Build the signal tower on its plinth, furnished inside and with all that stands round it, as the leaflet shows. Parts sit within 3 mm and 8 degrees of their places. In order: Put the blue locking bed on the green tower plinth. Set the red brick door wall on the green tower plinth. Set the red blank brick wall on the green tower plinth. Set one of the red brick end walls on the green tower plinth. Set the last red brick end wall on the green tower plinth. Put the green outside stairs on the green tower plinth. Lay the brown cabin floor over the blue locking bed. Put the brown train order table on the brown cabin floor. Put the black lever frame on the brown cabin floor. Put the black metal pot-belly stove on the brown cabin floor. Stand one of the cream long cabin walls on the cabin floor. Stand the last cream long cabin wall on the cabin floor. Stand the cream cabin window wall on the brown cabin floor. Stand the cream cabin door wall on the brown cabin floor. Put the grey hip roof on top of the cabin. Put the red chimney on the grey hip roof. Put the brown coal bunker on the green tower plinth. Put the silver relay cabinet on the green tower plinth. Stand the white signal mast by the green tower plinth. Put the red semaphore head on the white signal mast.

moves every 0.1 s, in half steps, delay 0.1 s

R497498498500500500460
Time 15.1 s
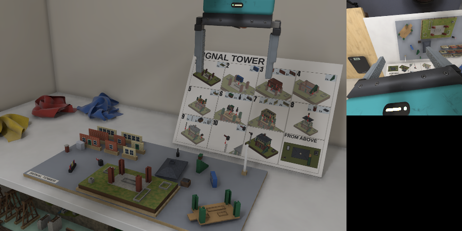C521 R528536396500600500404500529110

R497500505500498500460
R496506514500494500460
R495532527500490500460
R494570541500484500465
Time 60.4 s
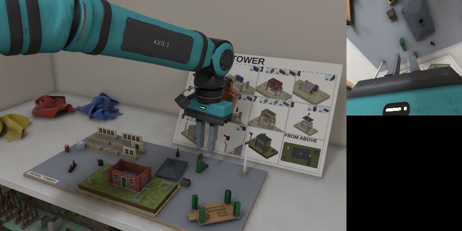C521 R523596441500600500421500562023

hold
hold
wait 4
R492516493
R490536489501502498500
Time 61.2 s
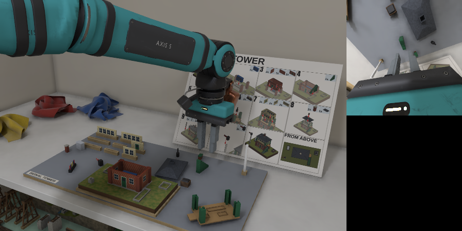C521 R524597442500600500420500560023

R490550489
R495548492
R498532496
hold
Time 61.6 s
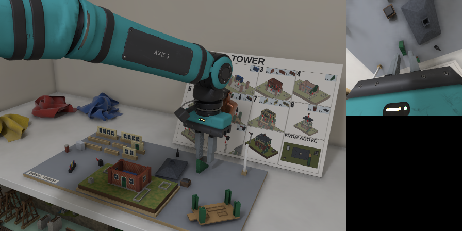C521 R523605441500600500420500560023

hold
hold
R498496499500500500477
hold
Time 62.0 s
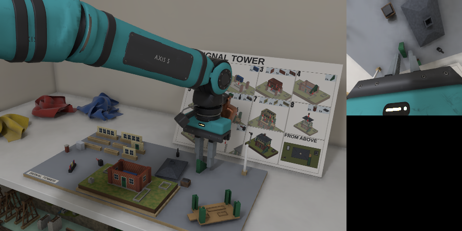C521 R523607441500600500420500560022

hold
hold
R497494498
R495476497500506500500
R489456491500516500500
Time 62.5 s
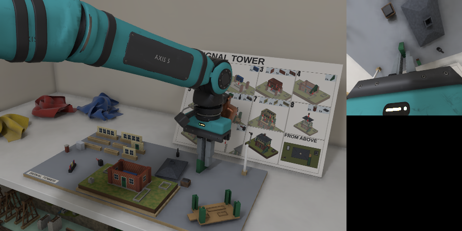C521 R523606441500600500420500561010

R477444477500548500500
R462446461500580500500
R451458450500604500500
R446470447498612499500
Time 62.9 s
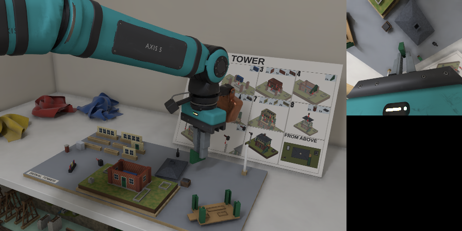C521 R519598436500600500445500583010

R444480446498616499500
R444482446498616499500
R445482444500616500500
R445480444500616500500
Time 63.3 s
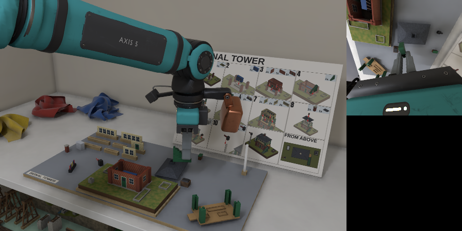C521 R509594427500600500514500599010

R447480445500618500500
R446480447499618502500
R446482447499618502500
R445482444499616502500
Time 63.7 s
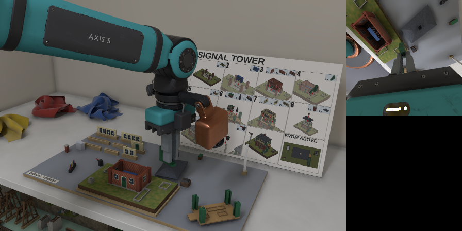C521 R500591417500600500576500564010

R445482444500616500500
R445484444500616500500
R449496449499610502500
R453510454499598502500
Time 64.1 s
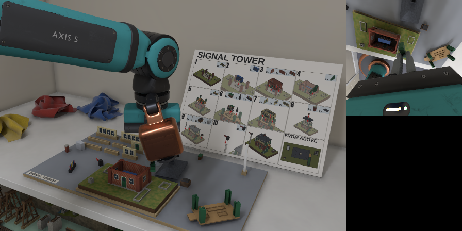C521 R490589407501600501600499497010

R467526466499572502500
R479534481500544500500
R491526492
hold
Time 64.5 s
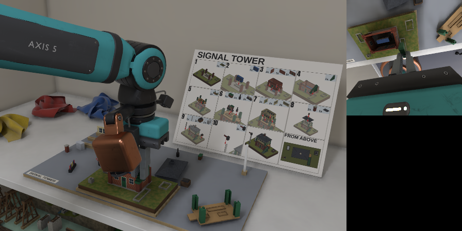C521 R485594402500600500590500457010

hold
R499498497500500500500
hold
R498498499
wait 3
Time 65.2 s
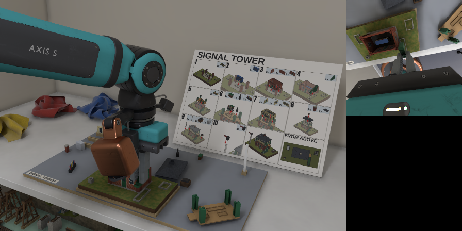C521 R485595402500600500590500456010

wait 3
R499510497
R499522497
R499530497
R498526499
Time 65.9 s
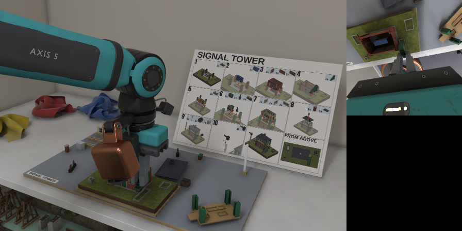C521 R485597402500600500590500456010

R497518498
R498510499
R498508499
R498510499
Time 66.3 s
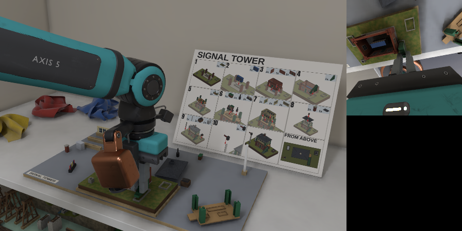C521 R485601402500600500590500456010

R498510499
R498508499
R498504499
hold
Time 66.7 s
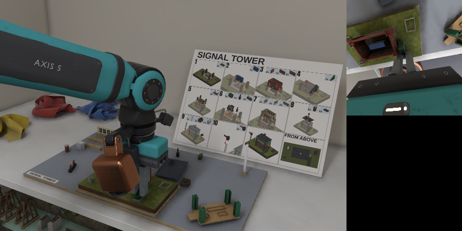C521 R485603402500600500590500456010

hold
R499500497500500500514
R499500497500500500505
hold
hold
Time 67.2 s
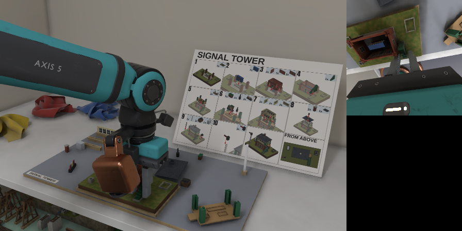C521 R485603402500600500590500456015

R497498498
hold
R498486499
R498466499
R501436498500498500500
R504410498500490500500
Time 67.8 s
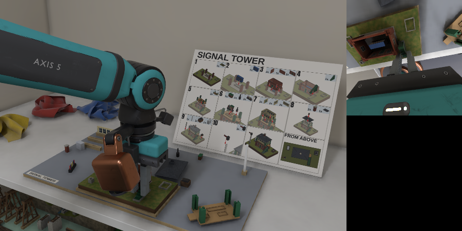C521 R485600402500600500590500456015

R516408496500472500500
R532434493500448500500
R548466489500422500500
R561488487500402500500
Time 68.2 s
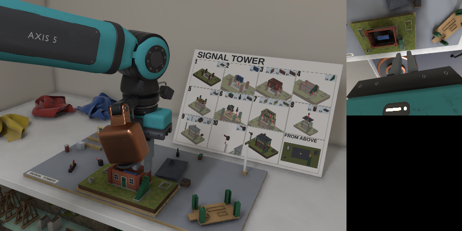C521 R487587401500600500595500470015

R567496484500390500500
R570500483500384500500
R570500483501384498500
R570502483501384498500
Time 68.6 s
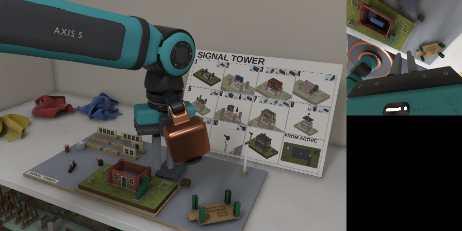C521 R499585399499600500594501534015

R570500483501384498500
R570502483499384497500
R569500485501386498500
R567500484501388498500
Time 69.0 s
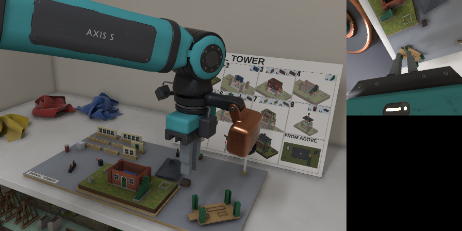C521 R514586396499600500540500592015

R560510485501398498500
R549528487501416498500
R533542492500442500500
R517548494500468500500
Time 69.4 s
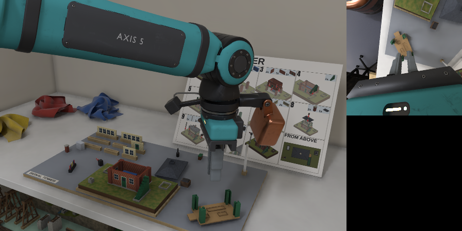C521 R523588394500600500486500599015

R505538496
R498520499
R498506499
hold
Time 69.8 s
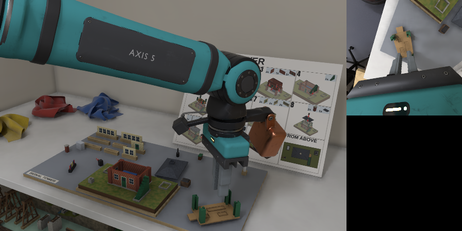C521 R526596393499600500472500596015

hold
hold
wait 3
R496500500500500500540
R494504499500500500540
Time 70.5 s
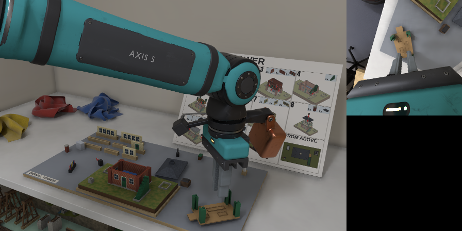C521 R526596393500600500472500596015

R492506498500500500538
R492508498
R492512498
R492520498501498498500
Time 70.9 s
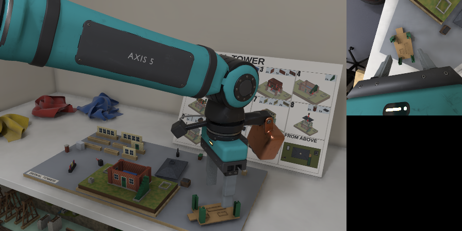C521 R525598393499600500472500596068

R493534496
R495546497
R497548498
R498540499
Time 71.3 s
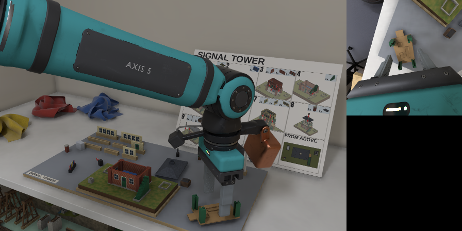C521 R524603393500600500471500596068

R498522499
hold
R498500499
hold
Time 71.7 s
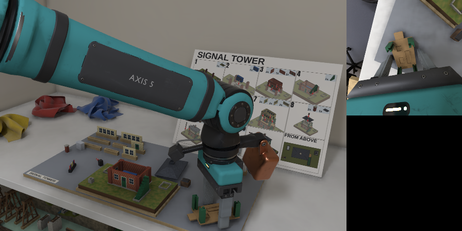C521 R524609393500600500471500596068

hold
R498496499500500500477
hold
hold
hold
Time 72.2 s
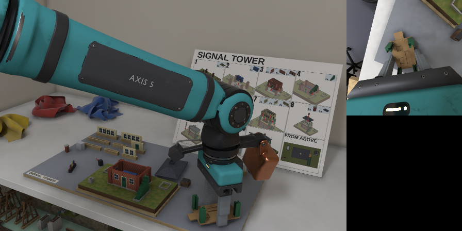C521 R524609393500600500471500596053

R497486501
R496466500
R489444503500488500500
R476430509500470500500
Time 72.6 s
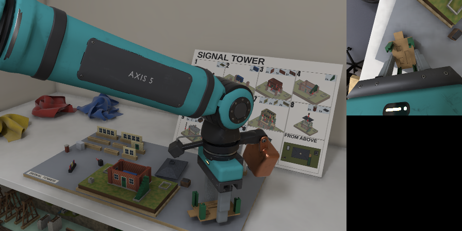C521 R524606393500600500471500596053

R458436519500442500500
R440454530500416500500
R428474534500396500500
R421484539500388500500
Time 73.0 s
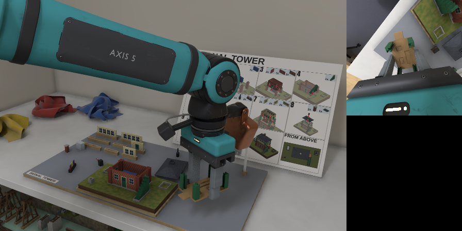C521 R516596397500600500437500578053

R419486538502384501500
R418486540502384501500
R418486540501384503500
R418486540499384502500
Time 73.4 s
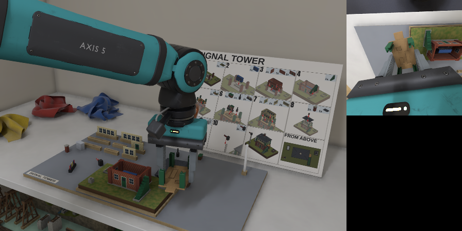C521 R502594404501600500401501517053

R420486541499384502500
R420486541502384501500
R421486539502386501500
R425488537501392503500
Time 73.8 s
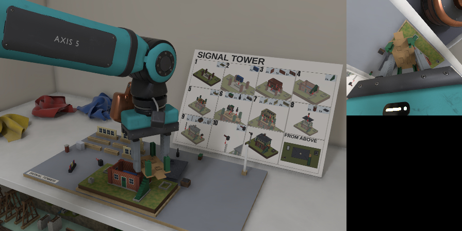C521 R488592411501600500415500447053

R438498531499412502500
R456510520499438502500
R475518511500464500500
R488512505502484501500
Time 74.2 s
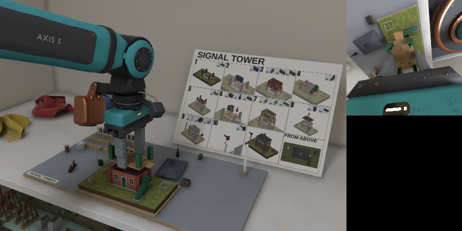C521 R478592417500600499452500412053

hold
hold
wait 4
R499502497
R499506497500498500500
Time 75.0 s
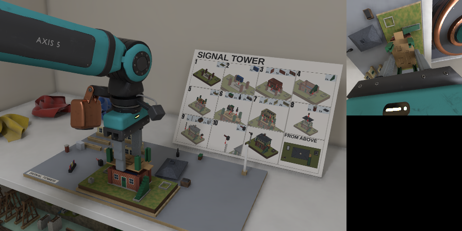C521 R477593417500600500456500410053

R499510497
R498510499
R498512499
R498510499
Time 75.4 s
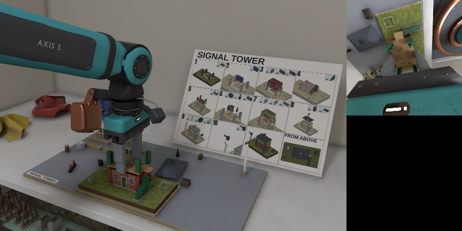C521 R477595417500600500456500410053

R498508499
hold
hold
R500500500500500500514
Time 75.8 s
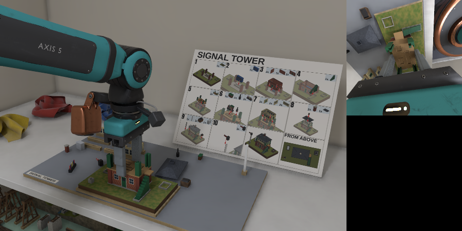C521 R477597417500600500456500410053

R500500500500500500505
R498496499
R498476499501502498500
R500456500501506498500
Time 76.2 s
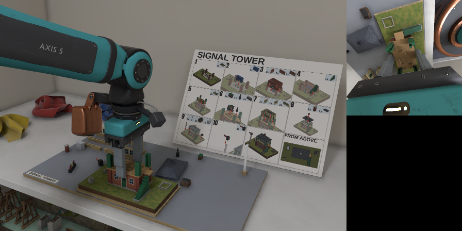C521 R478597417500600499456499410058

R509448505501526498500
R516456512500552500500
R525476520500582500500
R531494526500602500500
